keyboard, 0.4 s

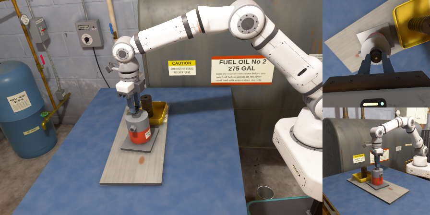R -144 508 785, 0 100 0, 47 0 88, 26. Camera 679, -5 55 83, 100 9 0

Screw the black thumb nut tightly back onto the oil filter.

> e46 x26
